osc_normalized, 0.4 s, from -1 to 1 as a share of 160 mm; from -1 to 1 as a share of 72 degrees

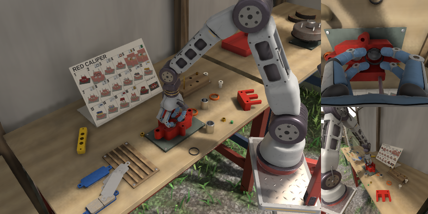R 735 -121 900, 0 0 -100, 66 75 0, 28, tips 18 -24 130, 18 21 130, -18 20 130, -18 -20 130. Base. Camera 626 873 1752, 12 -78 -61, -99 -12 -5

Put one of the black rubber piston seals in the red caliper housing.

[0.000, 0.002, -0.056, 0.000, 0.000, 0.000, 0.55, 0.000, 0.000, 0.000, 0.000, 0.000, 0.000, 0.000, 0.000, 0.000, 0.000, 0.000, 0.000, 0.000, 0.000, 0.000]
